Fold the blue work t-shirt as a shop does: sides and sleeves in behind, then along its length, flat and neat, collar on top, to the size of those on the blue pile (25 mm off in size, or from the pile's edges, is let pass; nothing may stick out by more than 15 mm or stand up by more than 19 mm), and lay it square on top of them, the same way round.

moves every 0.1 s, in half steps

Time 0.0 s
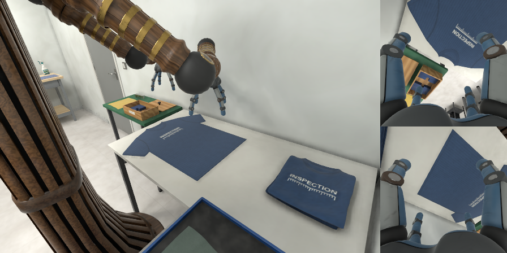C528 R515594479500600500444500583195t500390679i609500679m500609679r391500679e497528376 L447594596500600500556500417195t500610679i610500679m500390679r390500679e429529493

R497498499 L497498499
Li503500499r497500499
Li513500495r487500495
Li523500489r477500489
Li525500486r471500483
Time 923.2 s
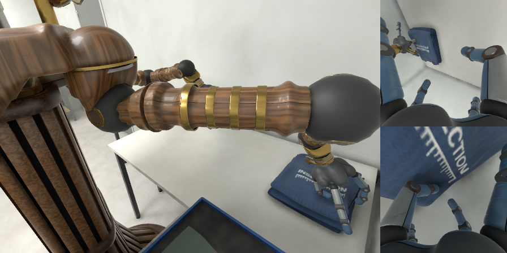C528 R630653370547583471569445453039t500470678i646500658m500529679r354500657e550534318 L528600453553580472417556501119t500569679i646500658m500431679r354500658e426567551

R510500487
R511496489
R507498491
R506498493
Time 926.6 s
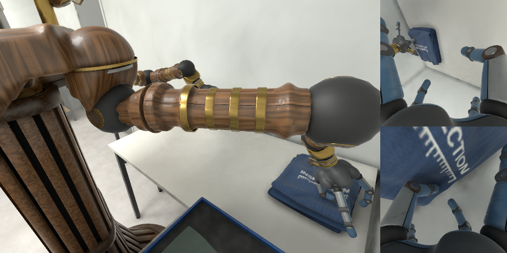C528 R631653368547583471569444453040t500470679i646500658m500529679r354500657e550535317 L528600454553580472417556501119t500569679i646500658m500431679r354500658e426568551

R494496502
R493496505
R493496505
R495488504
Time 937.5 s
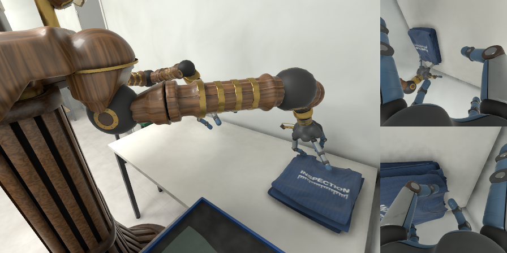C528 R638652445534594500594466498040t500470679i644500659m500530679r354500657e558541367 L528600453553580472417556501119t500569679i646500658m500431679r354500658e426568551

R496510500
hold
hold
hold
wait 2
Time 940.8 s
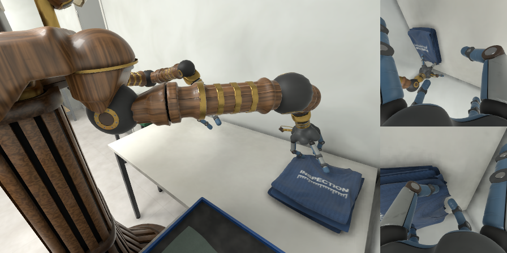C528 R638657447534594500594466499039t500470679i644500659m500530679r354500657e558545369 L528600453553580472417556501119t500569679i646500658m500431679r354500658e426568551

R497494503
R498488501
R497482499t500498500
R497480497
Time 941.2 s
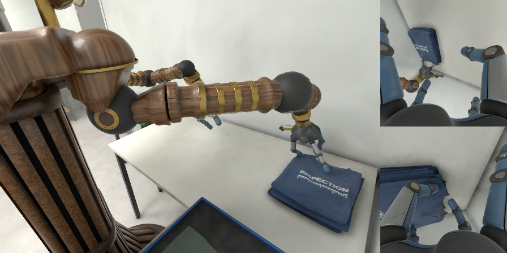C528 R638655447534594500594466499041t500469680i644500659m500530679r354500657e558544369 L528600454553580472417556501119t500569679i646500658m500431679r354500658e426568551

R500480494t500501500
R500480489t500502500
R502482488e502494504
R502486490
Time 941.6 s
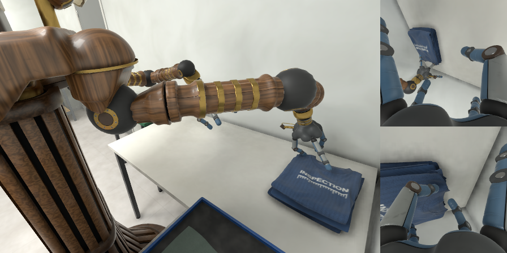C528 R638652445534594500594466499040t500470679i644500659m500530679r354500657e558541367 L528600454553580472417556501119t500569679i646500658m500431679r354500658e426568551

R501492493
hold
hold
hold
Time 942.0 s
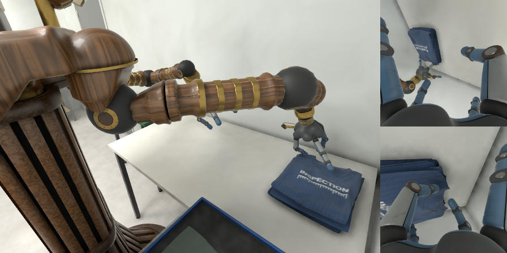C528 R639651444534594500594466499039t500470679i644500659m500530679r354500657e558541367 L528600454553580472417556501119t500569679i646500658m500431679r354500658e426568551

R497484497499500503500t500496500m500504500
R495472493500500504500t500491500m500509500
R496464491502500506500t500486500m500515500
R496462491501498508500t500483500m500518500
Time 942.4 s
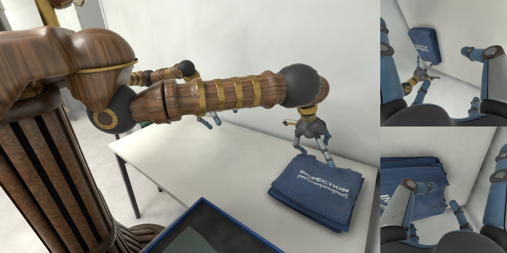C528 R638645442531595501595469499060t500460679i644500659m500540679r354500657e558539364 L528600454553580472417556501119t500569679i646500658m500431679r354500658e426568551

R497458488502500510500t500482500m500519500
R495454489502500510500t500482500m500519500e500488500
R496450486502500510500t500482500m500519500e499484498
R494444485503500512500t500485500m500516500e501488497
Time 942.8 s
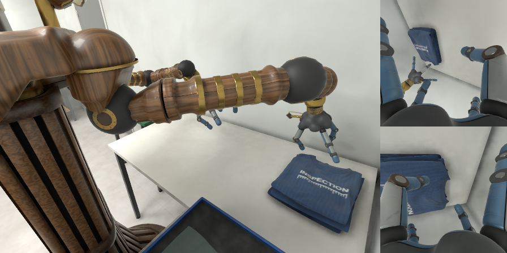C528 R638635440523597502597477498105t500437679i644500659m500562679r354500657e558534361 L528600454553580472417556501119t500569679i646500658m500431679r354500658e426568551

R495442483502500514500e497488497
R494444481502500514500
R495440478501500513500
R494438476501500513500
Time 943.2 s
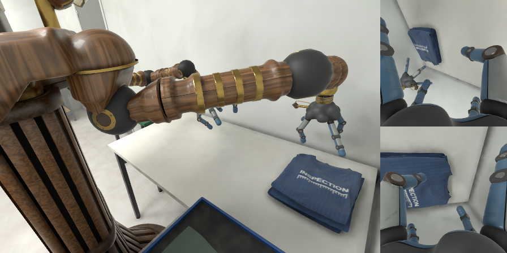C528 R637625436515599504599485498119t500431679i644500659m500569679r354500657e558530357 L528600454553580472417556501119t500569679i646500658m500431679r354500658e426568551

R494438476502500514500
R494438474502500514500
R493438473502500514500e498486505
R493438473502500514500e497484508
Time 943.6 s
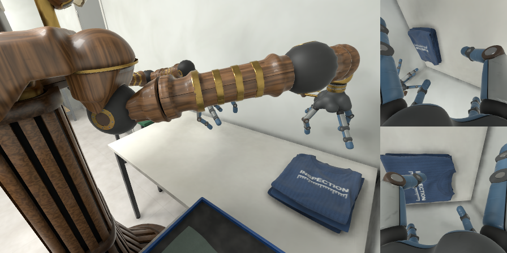C528 R636610430503600506600497499119t500431679i644500659m500569679r354500657e557526354 L528600453553580472417556501119t500569679i646500658m500431679r354500658e426568551

R495436472503500512500e499486507
R494438470501500513500e497492508
R492438466502500514500e499490513
R493438468502500514500e498492516
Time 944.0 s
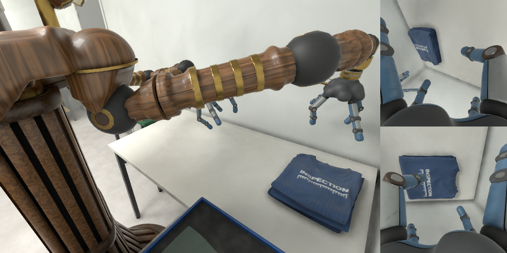C528 R635598424495600508600506499119t500431679i644500659m500569679r354500657e556521353 L528600454553580472417556501119t500569679i646500658m500431679r354500658e426568551

R492442466501498513500e501496517
R491446467501498513500e501498519
R491446469500500511500e500494520
R493448468500500511500e498496522
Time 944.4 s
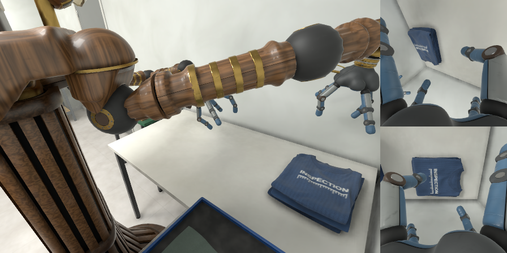C528 R634585416485598509599515500119t500431679i644500659m500569679r354500657e555518352 L528600453553580472417556501119t500569679i646500658m500431679r354500658e426568551

R493450468500500511500e498498522
R491454469502500510500e501496523
R492458471501500508500
R492460471499500507500
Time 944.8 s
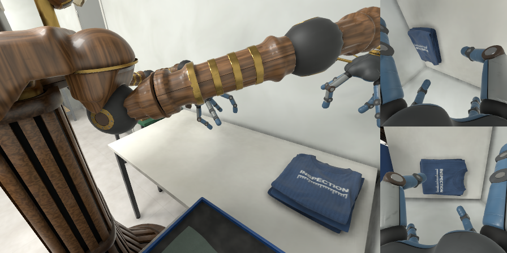C528 R633575409478597511598522500119t500431679i644500659m500569679r354500657e555515352 L528600453553580472417556501119t500569679i646500658m500431679r354500658e426568551

R492462475499500507500
R491468478500500506500
R492472480500500506500
R492476482500500504500
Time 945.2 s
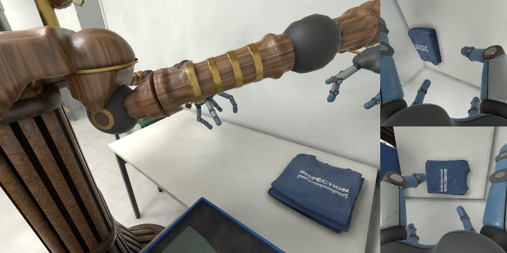C528 R632568404474596511596527500119t500431679i644500659m500569679r354500657e555514353 L528600453553580472417556501119t500569679i646500658m500431679r354500658e426568551

R494486492
hold
hold
hold
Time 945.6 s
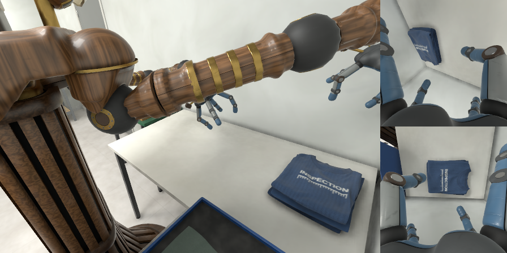C528 R632568403473596511596527500119t500431679i644500659m500569679r354500657e555513354 L528600454553580472417556501119t500569679i646500658m500431679r354500658e426568551

hold
R493498499
R491500499
R493498499500500500500
hold
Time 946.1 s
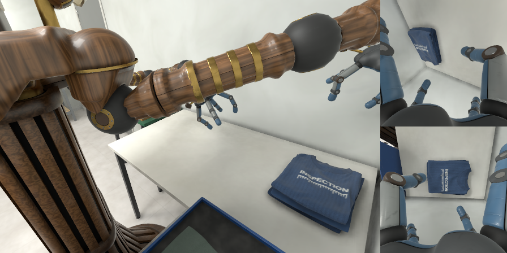C528 R631568403473596511596527500119t500431679i644500659m500569679r354500657e554513354 L528600453553580472417556501119t500569679i646500658m500431679r354500658e426568551

hold
hold
R485500491501500497500
R476504480503500497500
